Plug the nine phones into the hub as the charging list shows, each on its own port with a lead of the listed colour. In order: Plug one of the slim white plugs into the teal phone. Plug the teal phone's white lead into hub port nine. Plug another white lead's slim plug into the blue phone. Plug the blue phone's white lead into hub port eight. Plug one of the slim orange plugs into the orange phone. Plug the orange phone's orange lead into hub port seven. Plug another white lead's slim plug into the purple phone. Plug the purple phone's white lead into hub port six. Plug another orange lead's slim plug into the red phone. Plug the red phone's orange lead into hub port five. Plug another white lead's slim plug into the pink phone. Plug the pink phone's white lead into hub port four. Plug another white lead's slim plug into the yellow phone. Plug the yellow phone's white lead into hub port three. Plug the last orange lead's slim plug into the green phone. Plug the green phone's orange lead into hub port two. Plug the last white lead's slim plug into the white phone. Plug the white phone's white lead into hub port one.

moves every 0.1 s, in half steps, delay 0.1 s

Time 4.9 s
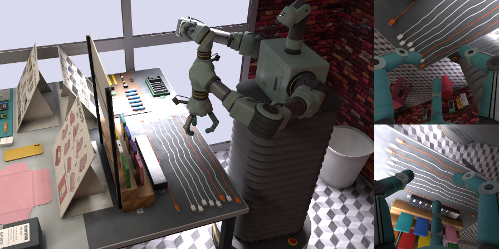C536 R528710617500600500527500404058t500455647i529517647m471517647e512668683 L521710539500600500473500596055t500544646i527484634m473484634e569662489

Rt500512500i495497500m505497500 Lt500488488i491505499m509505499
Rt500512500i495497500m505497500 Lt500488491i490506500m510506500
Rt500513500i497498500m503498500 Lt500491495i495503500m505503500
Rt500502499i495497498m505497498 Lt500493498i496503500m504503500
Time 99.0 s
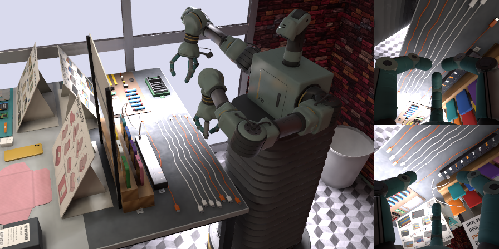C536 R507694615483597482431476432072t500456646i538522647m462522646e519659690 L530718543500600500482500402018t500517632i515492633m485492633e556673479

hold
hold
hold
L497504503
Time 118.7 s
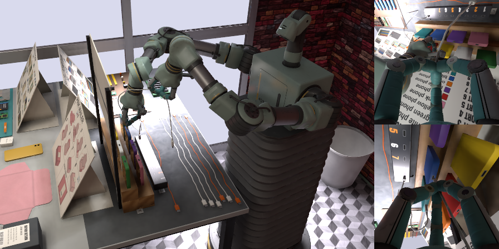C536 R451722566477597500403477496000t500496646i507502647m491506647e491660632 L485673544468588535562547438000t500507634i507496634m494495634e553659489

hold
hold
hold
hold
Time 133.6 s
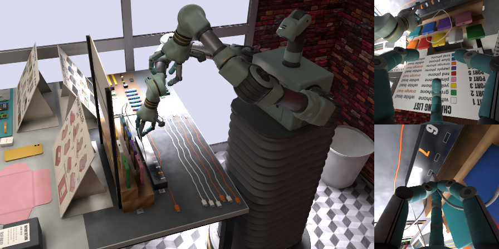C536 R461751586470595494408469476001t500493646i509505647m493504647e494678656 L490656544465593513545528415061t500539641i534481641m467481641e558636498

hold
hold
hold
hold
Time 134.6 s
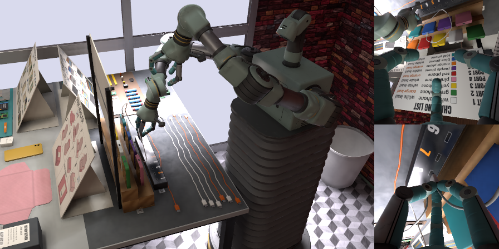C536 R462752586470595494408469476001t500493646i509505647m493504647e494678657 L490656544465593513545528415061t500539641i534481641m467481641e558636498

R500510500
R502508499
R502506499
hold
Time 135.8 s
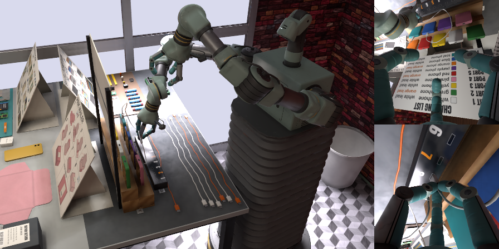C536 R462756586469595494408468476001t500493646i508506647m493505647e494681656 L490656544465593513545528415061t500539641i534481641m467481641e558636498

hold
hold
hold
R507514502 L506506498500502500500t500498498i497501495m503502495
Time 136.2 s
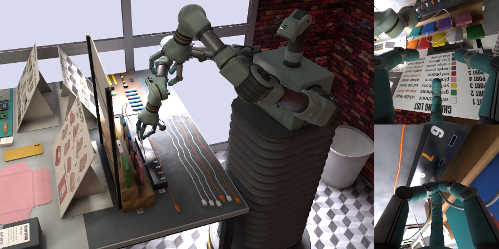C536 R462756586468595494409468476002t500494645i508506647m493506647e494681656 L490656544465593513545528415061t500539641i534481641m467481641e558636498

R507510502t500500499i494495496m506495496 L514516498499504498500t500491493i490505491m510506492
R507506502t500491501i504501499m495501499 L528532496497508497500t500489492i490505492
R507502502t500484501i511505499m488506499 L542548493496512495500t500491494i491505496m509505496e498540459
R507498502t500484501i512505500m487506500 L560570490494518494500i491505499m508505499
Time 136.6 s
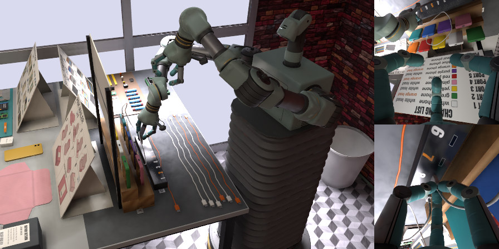C536 R462757586469595494408468476006t500489646i509507646m492506646e494681656 L492659544466593513543527414042t500529634i525486633m475486634e558638496

R507492502t500491500i513505501m488506501 L576590487493522492500t500498499i491505499m505503499
R511486501t500497500 L584610480490526488500t500497500i495503500m505503500
R518478503i502501501 L585626476490528486500t500495500i496502500m505502500
R533466506i499500500 L573638467489530485500t500494500m504502500
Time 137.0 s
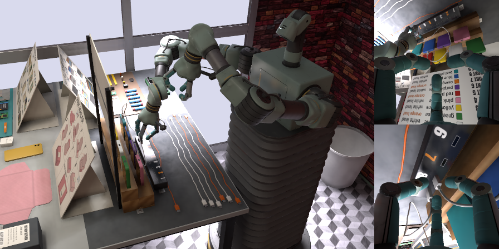C536 R463756587470595494408469475033t500477646i522512646m479512646e494681657 L503674541472595512533522408028t500525633i517490633m482490633e559647486

R545454511t500494500i503502500m494503500 L559644461489532485500
R553440517500498500500t500486500i511506500m485508500 L539648450489534485500t500496500
R549430523500494500500t500480500i517510500m482510500 L520648444487534485500t500500499i499501499m501501499
R536422529499488498500t500485500i514508500m488507500 L501648435487532485500t500498498i496503497m504503497
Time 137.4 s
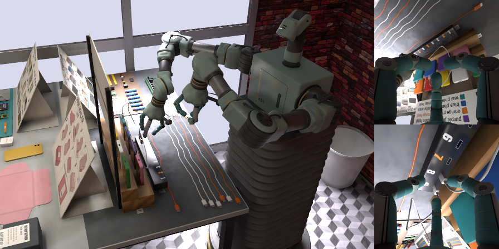C536 R470748589470595494408469475057t500464647i530517647m467519647e496676661 L512700534483598510516513402020t500519633i515491633m485491633e561664474

R523418533501482497500m495503500 L485646431487530485500t500499499i499501499m501501499
R512418538501480496500 L476644428490530486500t500497499i497502498m503502498
R505418542501478497500 L471642425490530486500t500496499i496502498m504502498
R502418547501476496500 L468642424490530488500t500499501i502499501m498499501
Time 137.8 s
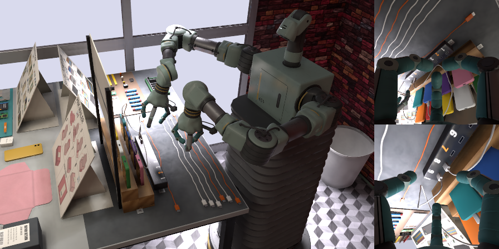C536 R473737594472595491410470467072t500456646i538522647m462522647e499672667 L509720524491599506502507400015t500518631i512493631m488493631e562672471

R499416552501474497500 L467642427488528489500i503498502m497498502
R497418559501474496500 L467638433489526491500e491572513
R496418562501474497500 L468632443491522492500
R494418562501474496500 L472616458494514494500
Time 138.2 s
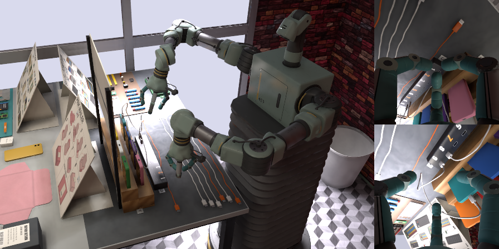C536 R472724603475596488416472454072t500456646i538522647m462522647e505669677 L504743513498600502487501401017t500517632i514492632m486492632e562683470

R496416560501474496500 L477600472
R495410552501472496500 L485574484
R495406544501472497500 L489550491
R495408533503474497500 L494526495
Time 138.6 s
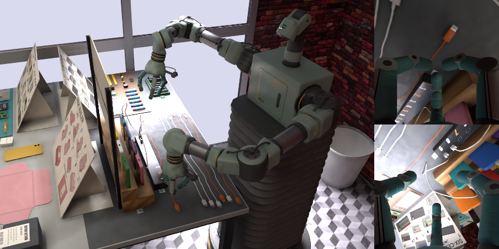C536 R471711612479596484423474442072t500456646i538522647m462522647e511667684 L500759508501600500482500402017t500517632i514492632m486492632e561692474

R497416524501478497500
R498432515501484497500
R500452508501488497500
R501470504
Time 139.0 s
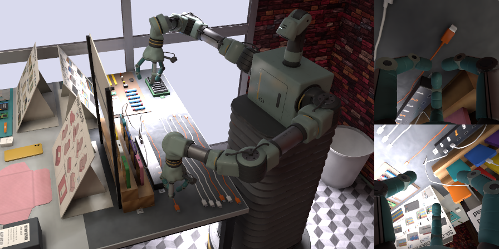C536 R470699616482597483430475433072t500456646i538522647m462522647e513664685 L499761508501600500482500402017t500517632i514492632m486492632e560695475

hold
hold
hold
hold
L504504499501502502500
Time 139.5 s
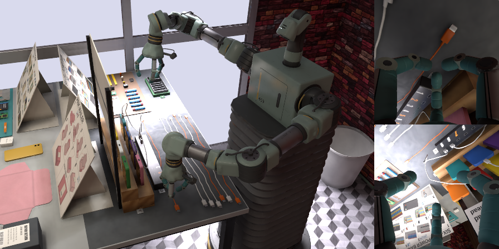C536 R470697616483597483431476432072t500456646i538522647m462522647e513662685 L499761508500600500482500402017t500517632i514492632m486492632e560695475

L502514499501504502500
L502530499500506500500
L502544499500508500500
L502550499500508500500
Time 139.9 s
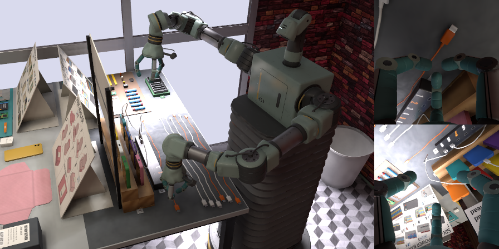C536 R470696616483597483431476432072t500456646i538522647m462522647e513662685 L499764508500600500480500402017t500517632i514492632m486492632e561696475

L502550499
L502540499
L502532499
L502518499
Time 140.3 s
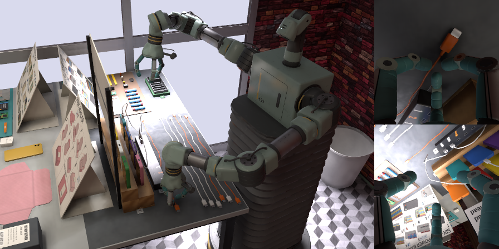C536 R470697616483597483431476432072t500456646i538522647m462522647e513662685 L498773508500600500477500403017t500517632i514492632m486492632e561701477

hold
hold
hold
Lt500495500i496502500m504502500
hold
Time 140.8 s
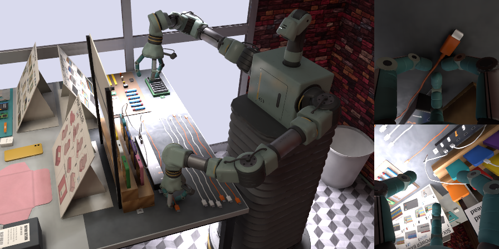C536 R470697616483597483431476432072t500456646i538522647m462522647e513662685 L498774508500600500477500403017t500517632i514492632m486492632e561702477

Lt500495500
Lt500496500i496502500m504502500
Lt500496500i496502500m504502500
Lt500496501i496502501m504502501
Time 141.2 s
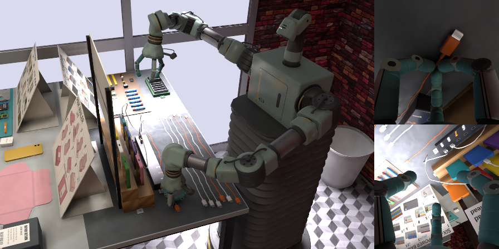C536 R470697616483597483431476432072t500456646i538522647m462522647e513662685 L498774508500600500477500403005t500510632i509494632m491495632e561702477

Lt500496500i496503500m504502500
Lt500495500i496503500m504503500
Lt500494499i495504499m505503499
Lt500498499i498502499m502501499
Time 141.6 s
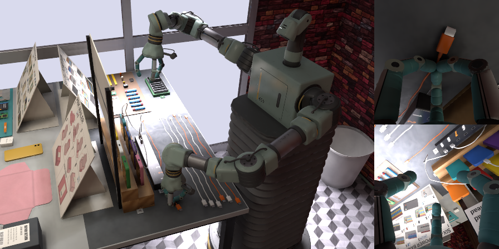C536 R470696616483597483431476432072t500456646i538522647m462522647e513662685 L498773508500600500477500403001t500508634i508495634m492495634e561702477

Lt500495496i493504495m507504495
Lt500491493i489507491m511507491
Lt500489492i487508489m513508489
hold
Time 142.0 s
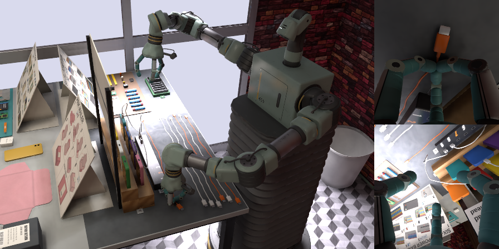C536 R470697616483597483431476432072t500456646i538522647m462522647e513662684 L498774508500600500477500403000t500507634i507495634m494496634e561702477

hold
hold
L511496503
L519492509
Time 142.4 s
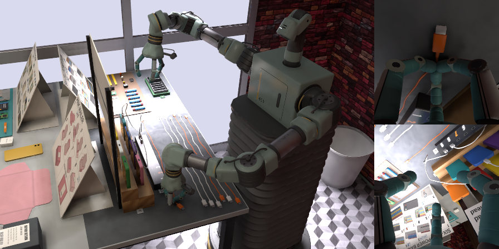C536 R470697616483597483431476432072t500456646i538522647m462522647e513662684 L498774508500600500477500403000t500507634i507495634m494496634e561702477

L529486514
L536482520500496500500
L546484528500486500500
L557488535500478500500
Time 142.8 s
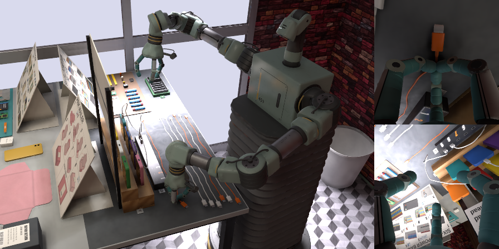C536 R470697616483597483431476432072t500456646i538522647m462522647e513662685 L503772511500600500479500402000t500507634i507495634m494496634e563702474

L563494541500470500500
L565498543500468500500
L558502539500472500500
L550506533502480499500
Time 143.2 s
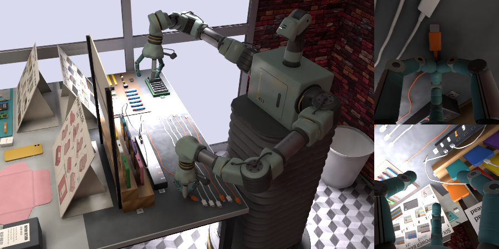C536 R470697616483597483431476432072t500456646i538522647m462522647e513662685 L512771516500600499494499400000t500507634i507495634m494496634e565703472

L539508524
L531510518
Lt500495495i492505493m508505493
Lt500503497i501500497m499500497
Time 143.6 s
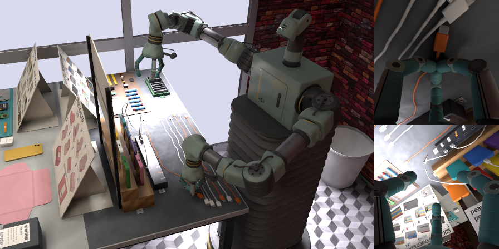C536 R470697616483597483431476432072t500456646i538522647m462522647e513662684 L518773521500600500500500400000t500507634i507495634m494495634e567707471

Lt500509499i507497499m492496499
Lt500509499i508496499m491496499
Lt500508501i507496501m492496501
Lt500503500m497498500
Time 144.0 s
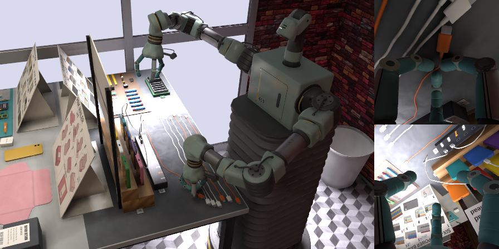C536 R470697616483597483431476432072t500456646i538522647m462522647e513662684 L518773521500600500500500400017t500517632i514492632m486492632e567707471

Li501499500m499499500
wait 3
L503490501
L503478501
L503458501500502500500
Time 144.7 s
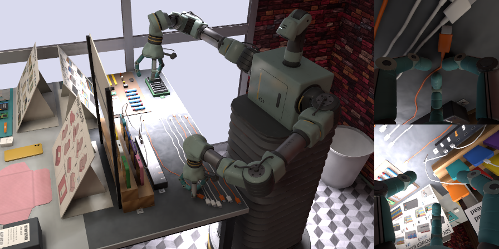C536 R470697616483597483431476432072t500456646i538522647m462522647e513662684 L518772521500600500500500400019t500518632i515491632m485491632e567706471

L499440504500504500500
L491430518500506500500
L480430538500506500500
L462446568500508500500
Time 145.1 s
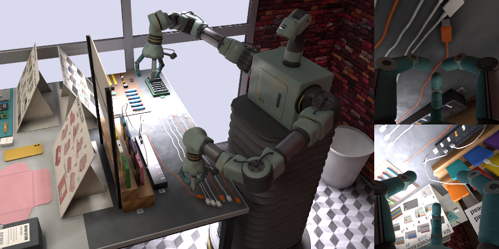C536 R470696616483597483431476432072t500456646i538522647m462522647e513662685 L517763523500600500498500400019t500518632i515491632m485491632e564700472

L445462594500508500500
L433476615500508500500
L426482627500508500500
L424484628499508503500
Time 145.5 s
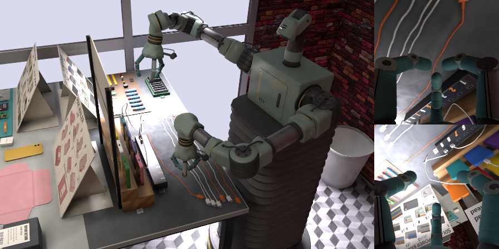C536 R470697616483597483431476432072t500456646i538522647m462522647e513662685 L508759537501600500494500400019t500518632i515491632m485491632e556697482

L429488622501508502500
L442498604501508502500
L456510581
L474520550
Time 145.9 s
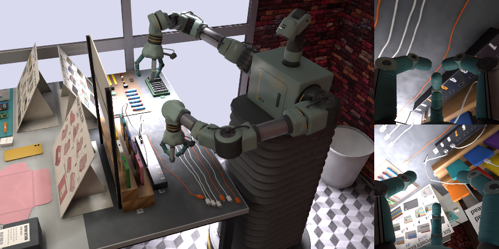C536 R470697616483597483431476432072t500456646i538522647m462522647e513662684 L496758557501600500489500401019t500518632i515491632m485491632e545695506

L487522525
L497516509
hold
L503502501
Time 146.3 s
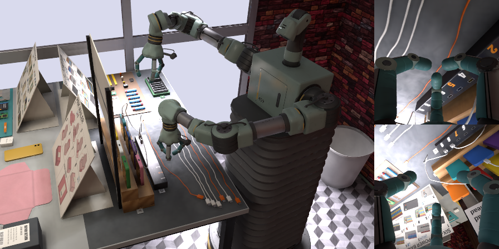C536 R470697616483597483431476432072t500456646i538522647m462522647e512662684 L494761561500600500489500401019t500518632i515491632m485491632e544697511

hold
L502498499
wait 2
L501500497499502503500
L496506495498502507500
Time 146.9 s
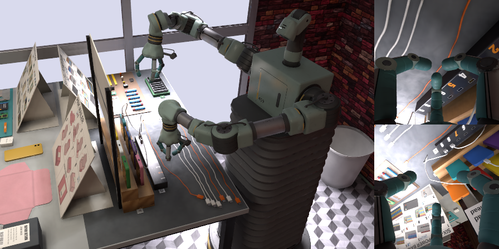C536 R470697616483597483431476432072t500456646i538522647m462522647e513662684 L494761561500600500489500401019t500518632i515491632m485491632e544697511

L489516493494506514500
L482524491492508521500
L480530489491508524500
L480534489491508526500
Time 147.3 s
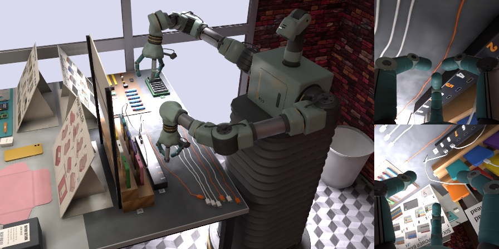C536 R470697616483597483431476432072t500456646i538522647m462522647e513662684 L492764560494600497486497401019t500518632i515491632m485491632e544698511

L484536490493506519500
L492536494
L497534497499502503500
L502526499501502496500
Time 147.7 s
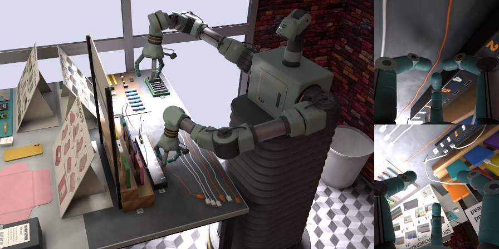C536 R470697616483597483431476432072t500456646i538522647m462522647e513662684 L488770558483598494483491402019t500518632i515491632m485491632e545702510

L504516501503500489500
L506508500505500484500
L508504500507500481500
L508502500509500481500t500499500m499501501
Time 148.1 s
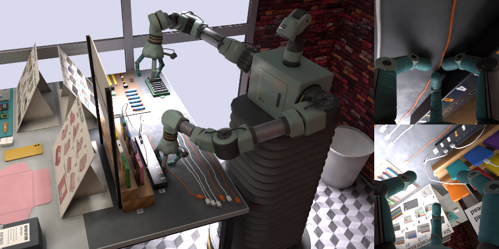C536 R470696616483597483431476432072t500456646i538522647m462522647e513662684 L489773559488599495482493402019t500517632i515491632m486491632e546704512

L508502500507500481500
L508502500505500484500
L506502500505500488500m500501501
hold
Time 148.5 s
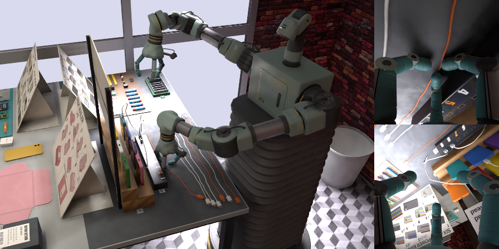C536 R470696616483597483431476432072t500456646i538522647m462522647e512662684 L490773559498600499481499402019t500517632i515491632m485491632e545704515

Lm500501501
Lt500499500
Lm500501501
Lt500496500i497502500m503503500
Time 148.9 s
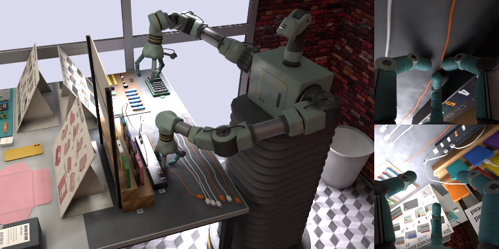C536 R470696616483597483431476432072t500456646i538522647m462522647e512662684 L490773559499600500481500402019t500517633i515491632m485491632e545704515

Lt500495500i496502500m504503500
Lt500499500m501500500
Lt500501500i496502501
Lt500501499i496502500
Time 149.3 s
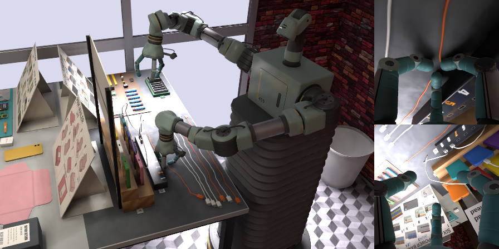C536 R470697616483597483431476432072t500456646i538522647m462522647e512662684 L490773559499600500481500402015t500516633i511493632m486491633e545703515

Li496503500
Li495503500
hold
Li496502500
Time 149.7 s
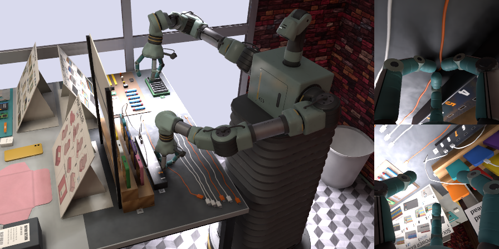C536 R470697616483597483431476432072t500456646i538522647m462522647e512662684 L490773559499600500481500402012t500517632i507496633m486491632e545704515

Li495503499
hold
Lt500498499i498501498m501501499
Lt500495498i496502496m506504497
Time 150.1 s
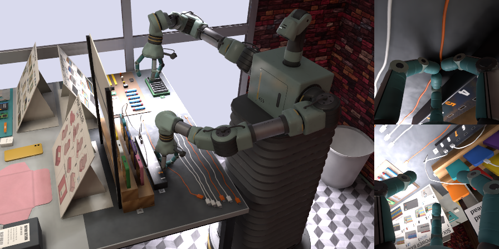C536 R470696616483597483431476432072t500456646i538522647m462522647e512662684 L490773559499600500481500402008t500517632i502499632m486491632e545704515

Lt500492496i493504493m510506494
Lt500492495i492505493m511507493
Lt500493497
Lt500494497m508505495
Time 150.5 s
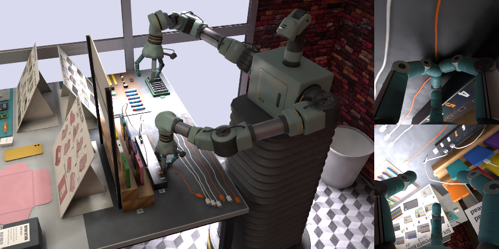C536 R470697616483597483431476432072t500456646i538522647m462522647e512662684 L490774559500600500482500402001t500513631i499501629m490494630e545704515

hold
Lt500494497i493504495
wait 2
L508492500t500493497
Rt500504500i496498500m504498500 L513482500
Rt500512500i490494500m510494500 L519462494501500502500
Rt500512500i490494500m511494500 L526442482502502506500t500496498i495503497m506504497
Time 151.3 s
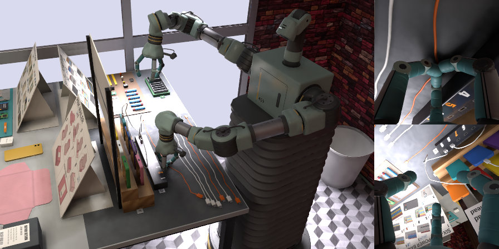C536 R470697616483597483431476432069t500458646i537521647m463521647e513662684 L491773559500600500482500402000t500511631i499500630m490494631e545703514

Rt500512500i489494500m511494500 L534420462502504508500t500495497i494504496m507505496e510468424
Rt500511500i489494500m511494500e502494499 L540406448504506511500t500498501i501500503m501501502
Rt500503499i496498499m504498499 L532424455t500496501i505498502m503502501
Rt500501500i499499500m501499500 L521452473t500495500
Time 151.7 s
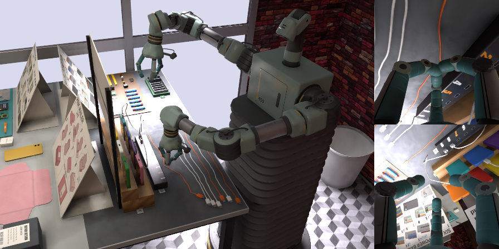C536 R470697616483597483431476432042t500472647i525515647m475515647e513662684 L495763555496600501480500402001t500512632i499500631m489494632e546699504

Rt500501500i499499500m502499500 Lt500493499m505504499
R503498501t500505499i494496498m506496498 Lt500493499m505504499
Rt500500501i499500500m501499500 L502496499m506504498
Rt500501500i499500500m501499500 Lt500497497i498503498m504502497
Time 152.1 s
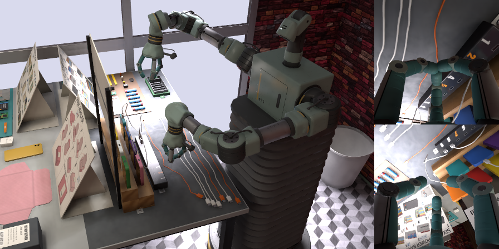C536 R470697616483597483431476432034t500475646i522513646m479512646e513661685 L497757551494600502479501402000t500508635i503496633m491495634e548696498

Rt500503499i496498499m504498499 Lt500496496i497504497m505502496
Rt500501500i501500500m500500501 L504498499500498500500
Rt500503499i497498499m504498499 L504498499500494500500t500500498i501501499m501500498
Rt500499501i501501501m499501501 L504502499500486500500t500507499i508497500m496497499
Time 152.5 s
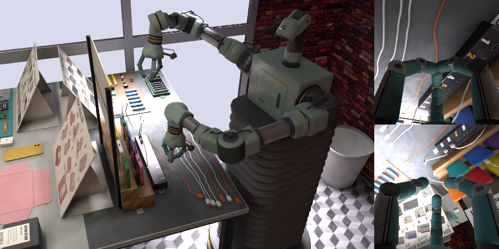C536 R470697616483597483431476432028t500477646i519511645m482511646e513661685 L497757551494600502479501402000t500508634i504496633m492496634e548696498

Rt500502499i496498499m504498498 L504504499499472498500t500510499i511495500m493496499
Rt500499501i501501501m498501501 L505508496501458496500
Ri501500501 L506510494500446494500t500504500m497498500
Rt500499501i502501501 L506512492500438494500i502499500m499499500
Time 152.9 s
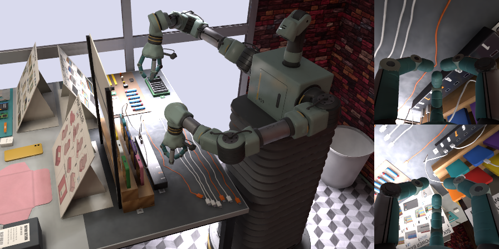C536 R470697616483597483431476432027t500477646i518511646m482510646e513661685 L497758551496600501495501400017t500517633i513492632m486492633e548698499

L506512494500438494500
L506512494500444494500
L505508496501458496500
L505504496499472498500
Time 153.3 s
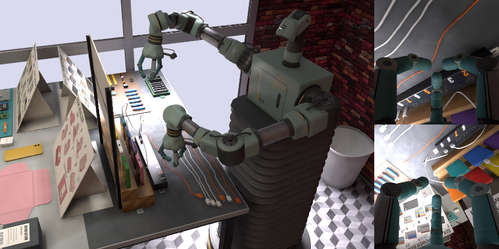C536 R470697616483597483431476432030t500477647i520511646m480511647e513661685 L498761550499600500527500404018t500517633i514491632m485492633e548701500

hold
hold
L504498499500498500500
hold
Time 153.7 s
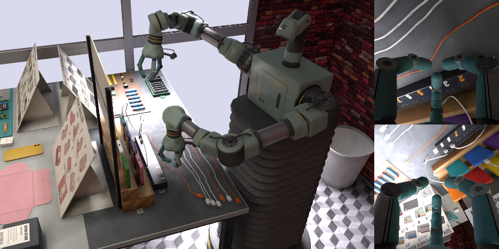C536 R470697616483597483431476432030t500477647i520512646m480511647e513661685 L498761550500600500536500407018t500517633i514491632m485492633e548701500

hold
L502504499500502500500
L501512497500506500500
L503528497500512500500
L503542497500516500500
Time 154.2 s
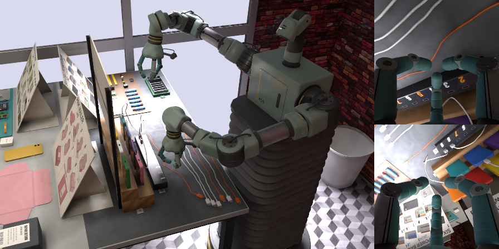C536 R470697616483597483431476432030t500477647i520512646m480511647e513661685 L498763550500600500533500406018t500517633i514491632m485492633e548702500

L503550497500516500500
L503548497500512500500
L504542499
L504532499
